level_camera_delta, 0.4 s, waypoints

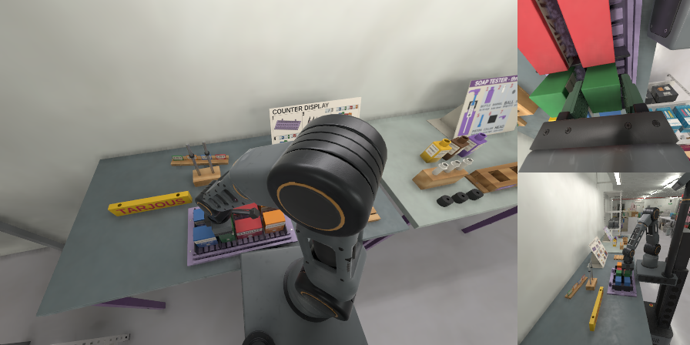R -113 602 237, 0 100 0, 21 0 -98, 52. Base. Camera 709, 0 79 61, 100 0 0

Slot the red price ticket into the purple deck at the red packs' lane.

R501428508500500501500 B500500500
